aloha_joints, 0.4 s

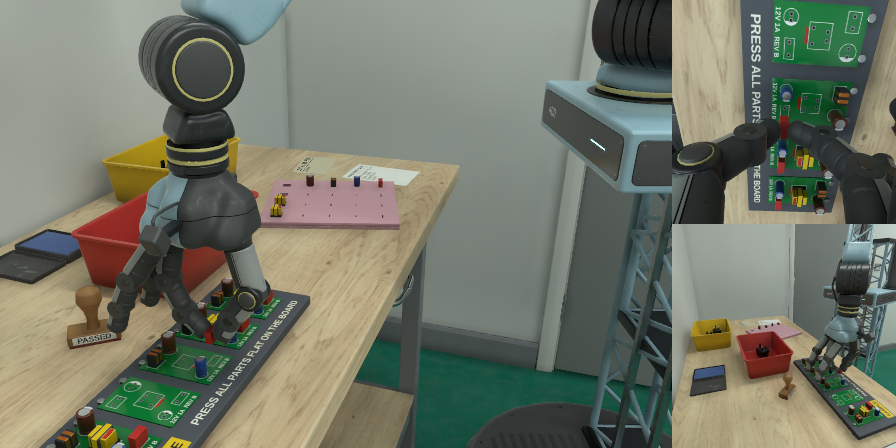R joints -37 45 -5 96 5 39 46, 659 381 70, 1 -1 -100, 95 -30 1, 4, tips 0 -15 176, 30 100 174, 0 13 178, -30 99 174. Torso joints 562. Camera 507 962 431, 2 -92 -39, -100 -2 0
[-0.638, 0.784, -0.093, 1.673, 0.087, 0.682, 0.809, 0.03, 0.000, -0.015, 0.176, 0.030, 0.100, 0.174, 0.000, 0.013, 0.178, -0.030, 0.099, 0.174, 0.562]

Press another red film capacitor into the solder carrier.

[-0.638, 0.797, -0.094, 1.680, 0.086, 0.654, 0.809, 0.00, 0.000, -0.011, 0.174, 0.030, 0.100, 0.174, 0.000, 0.007, 0.175, -0.030, 0.100, 0.174, 0.562]
